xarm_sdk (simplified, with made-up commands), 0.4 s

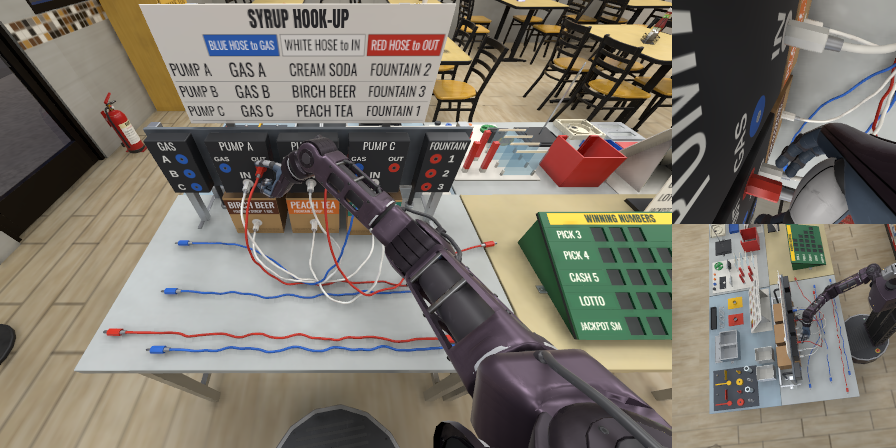R 664 93 265, 59 81 -6, -13 2 -99, 44, tips 13 11 104, 20 68 105, 5 67 105, -9 34 53, -18 33 49. Base. Head -9 49. Camera 129 -13 664, 65 -10 -75, -15 -99 0
arm.set_servo_cartesian([664.1, 93.4, 265.0, -93.5, 7.0, -36.4])
arm.set_gripper_position(465)
arm.move_thumb(12.8, 10.8, 104.0)
arm.move_index(20.0, 67.7, 105.1)
arm.move_middle(5.2, 67.3, 104.9)
arm.move_ring(-8.5, 34.2, 53.0)
arm.move_little(-18.0, 32.7, 49.0)
base.move(0.0, 0.0, 0.0)
head.move(-8.7, 48.6)

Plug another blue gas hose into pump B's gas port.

arm.set_servo_cartesian([646.3, 69.1, 271.3, -93.7, 5.3, -35.0])
arm.set_gripper_position(461)
arm.move_thumb(13.0, 10.9, 104.0)
arm.move_middle(5.2, 67.4, 104.8)
arm.move_ring(-8.5, 34.5, 55.4)
arm.move_little(-17.4, 32.7, 49.5)
base.move(0.1, 0.0, 0.0)
head.move(-8.7, 48.5)
